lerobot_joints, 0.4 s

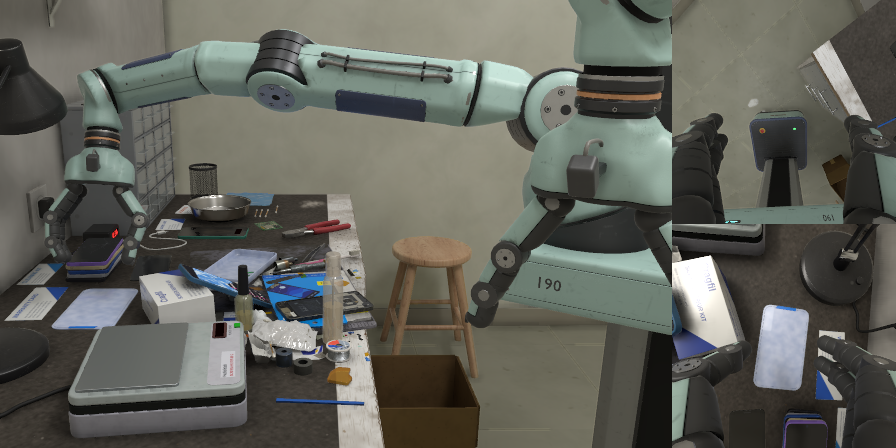R joints 60 61 -57 33 32 107 -71, 347 -897 852, 32 17 -93, 59 -80 6, 85, tips 0 -54 177, 15 53 178, -15 53 178. L joints -44 42 -13 94 -27 65 112, 528 -67 982, 0 0 -100, 0 -100 0, 152, tips 0 92 177, 15 -91 178, -15 -91 178. Torso joints 496. Camera 1071 17 1216, -82 -50 -27, -52 86 1
{"right_j1.pos": 60.0, "right_j2.pos": 61.0, "right_j3.pos": -56.9, "right_j4.pos": 32.9, "right_j5.pos": 32.3, "right_j6.pos": 106.8, "right_j7.pos": -70.8, "right_grip.pos": 56, "right_thumb_x.pos": 0.0, "right_thumb_y.pos": -54.5, "right_thumb_z.pos": 176.7, "right_index_x.pos": 15.2, "right_index_y.pos": 52.9, "right_index_z.pos": 178.0, "right_middle_x.pos": -15.2, "right_middle_y.pos": 52.9, "right_middle_z.pos": 178.0, "left_j1.pos": -43.8, "left_j2.pos": 42.5, "left_j3.pos": -12.8, "left_j4.pos": 94.0, "left_j5.pos": -27.4, "left_j6.pos": 65.4, "left_j7.pos": 111.9, "left_grip.pos": 100, "left_thumb_x.pos": 0.0, "left_thumb_y.pos": 92.0, "left_thumb_z.pos": 176.6, "left_index_x.pos": 15.2, "left_index_y.pos": -90.6, "left_index_z.pos": 178.0, "left_middle_x.pos": -15.2, "left_middle_y.pos": -90.6, "left_middle_z.pos": 178.0, "t1.pos": 496.5}

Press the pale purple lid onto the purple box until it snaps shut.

{"right_j1.pos": 61.0, "right_j2.pos": 63.9, "right_j3.pos": -55.7, "right_j4.pos": 31.5, "right_j5.pos": 34.3, "right_j6.pos": 103.2, "right_j7.pos": -68.3, "right_grip.pos": 56, "right_thumb_x.pos": 0.0, "right_thumb_y.pos": -54.8, "right_thumb_z.pos": 176.7, "right_index_x.pos": 15.2, "right_index_y.pos": 52.8, "right_index_z.pos": 178.0, "right_middle_x.pos": -15.2, "right_middle_y.pos": 52.8, "right_middle_z.pos": 178.0, "left_j1.pos": -43.8, "left_j2.pos": 42.5, "left_j3.pos": -12.8, "left_j4.pos": 94.0, "left_j5.pos": -27.4, "left_j6.pos": 65.4, "left_j7.pos": 111.9, "left_grip.pos": 100, "left_thumb_x.pos": 0.0, "left_thumb_y.pos": 92.1, "left_thumb_z.pos": 176.6, "left_index_x.pos": 15.2, "left_index_y.pos": -90.6, "left_index_z.pos": 178.0, "left_middle_x.pos": -15.2, "left_middle_y.pos": -90.6, "left_middle_z.pos": 178.0, "t1.pos": 496.5}
